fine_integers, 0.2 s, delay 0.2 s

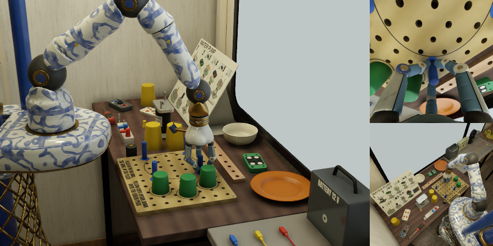R 514 1 39, 3 2 -100, 82 58 4, 9, tips 0 -10 145, 13 8 145, -11 7 145. Base. Camera 520 -1471 799, -3 92 -38, 100 4 0
51365,146,3909,14379,27716,502,910,0,-1005,14510,1285,772,14504,-1051,697,14515,0,0,0

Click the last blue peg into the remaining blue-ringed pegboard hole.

51387,151,4140,14374,27712,492,1685,0,-1449,14506,1551,967,14490,-1455,910,14495,6,-10,-1
